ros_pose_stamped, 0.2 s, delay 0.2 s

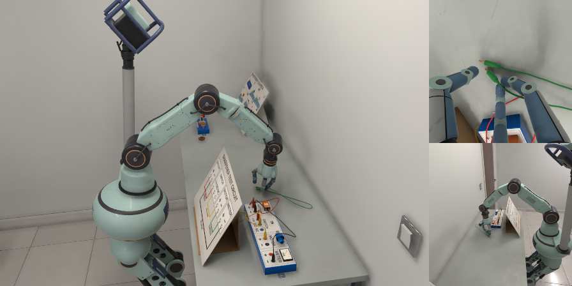R 518 -17 35, -13 16 -98, 58 -79 -21, 30, tips 0 -51 146, 8 4 147, -7 4 147. Base. Camera 150 -1453 1054, 9 88 -47, 99 -13 -4
pose: {position: {x: 0.5177, y: -0.0171, z: 0.0349}, orientation: {x: -0.945, y: -0.310, z: 0.035, w: 0.099}}
gripper: {position: 0.0296}
thumb: {thumb_x: 0.0000, thumb_y: -0.0512, thumb_z: 0.1460}
index: {index_x: 0.0078, index_y: 0.0044, index_z: 0.1469}
middle: {middle_x: -0.0073, middle_y: 0.0040, middle_z: 0.1471}
base: {forward: 0.0000, left: 0.0000, turn_left: 0.000}

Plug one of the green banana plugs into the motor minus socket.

pose: {position: {x: 0.5214, y: -0.0214, z: 0.0545}, orientation: {x: -0.922, y: -0.304, z: 0.077, w: 0.229}}
gripper: {position: 0.0287}
thumb: {thumb_x: 0.0000, thumb_y: -0.0504, thumb_z: 0.1461}
index: {index_x: 0.0069, index_y: 0.0045, index_z: 0.1468}
middle: {middle_x: -0.0071, middle_y: 0.0033, middle_z: 0.1469}
base: {forward: -0.0001, left: -0.0001, turn_left: 0.000}
